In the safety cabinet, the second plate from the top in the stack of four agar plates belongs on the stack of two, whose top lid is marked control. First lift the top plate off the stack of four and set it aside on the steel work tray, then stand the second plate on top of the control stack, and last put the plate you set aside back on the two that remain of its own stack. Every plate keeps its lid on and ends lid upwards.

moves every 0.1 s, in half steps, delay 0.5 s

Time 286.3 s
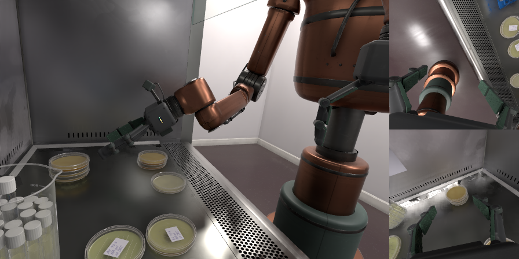C516 R452553381419556482478500598106e557510464 L577528337500600500408500539138e657441310

R604520495502488492500
R588522495501490495500
R565520496500494496500e532496516
R543516498501496497500
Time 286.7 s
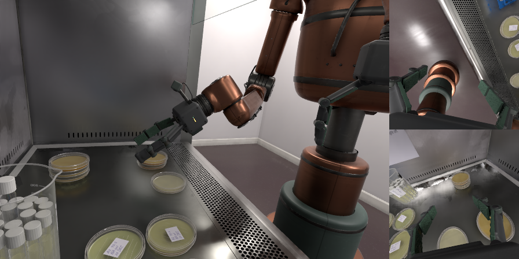C516 R471553380423560476470500596106e567511469 L577528337500600500408500539138e657441310

R522508498
R509502499
hold
hold
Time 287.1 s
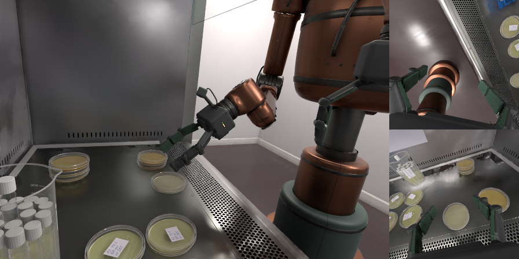C516 R491557379428564472463500593106e579509475 L577528337500600500408500539138e657441310

hold
hold
R497510499
R494524497
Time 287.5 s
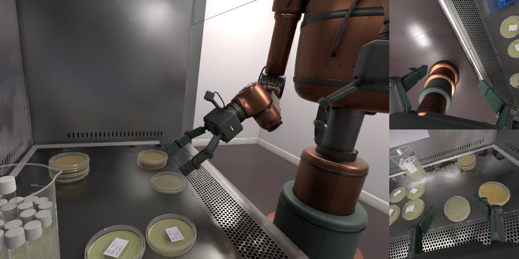C516 R494558379429564471463500593106e580509476 L577528337500600500408500539138e657441310

R488540495
R484548493
R484546496
R486540496
R492528498
R495518499
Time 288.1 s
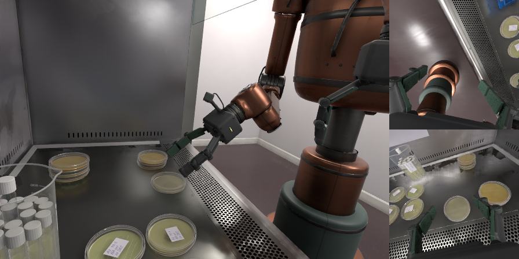C516 R493560379429564471463500593106e580509476 L577528337500600500408500539138e657441310

R497510499
hold
hold
hold
